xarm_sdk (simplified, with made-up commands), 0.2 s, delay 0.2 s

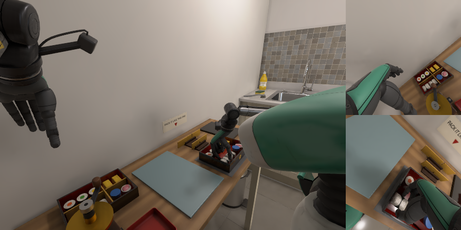R 458 -266 44, -43 -4 -90, 90 9 -43, 23, tips 15 20 124, 15 74 125, 6 43 74, -9 41 66, -21 39 59. L 540 301 348, 1 0 -100, -100 0 -1, 96, tips 15 12 123, 21 -106 124, 4 -106 125, -13 -107 122, -28 -104 102. Camera 130 309 488, 71 -61 -34, -66 -75 -5
right.set_servo_cartesian([457.7, -266.2, 44.2, -154.5, -0.1, 95.5])
right.set_gripper_position(207)
right.move_thumb(15.0, 20.3, 124.4)
right.move_index(15.0, 73.9, 125.2)
right.move_middle(6.4, 43.3, 73.8)
right.move_ring(-9.4, 40.7, 66.2)
right.move_little(-21.0, 39.3, 59.4)
left.set_servo_cartesian([540.5, 301.1, 348.3, -179.5, 0.1, -90.0])
left.set_gripper_position(850)
left.move_thumb(15.1, 12.0, 123.1)
left.move_index(21.1, -105.7, 124.2)
left.move_middle(4.0, -106.2, 125.3)
left.move_ring(-12.5, -106.9, 121.5)
left.move_little(-28.1, -104.4, 102.2)

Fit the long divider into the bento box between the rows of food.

right.set_servo_cartesian([458.2, -266.3, 67.7, -154.6, -0.1, 95.5])
right.move_thumb(15.2, 20.9, 124.4)
right.move_index(14.9, 72.9, 125.2)
right.move_middle(6.4, 43.4, 73.6)
right.move_ring(-9.5, 40.7, 66.4)
right.move_little(-20.8, 39.3, 59.4)
left.set_servo_cartesian([540.8, 301.2, 348.1, -179.5, 0.1, -90.0])
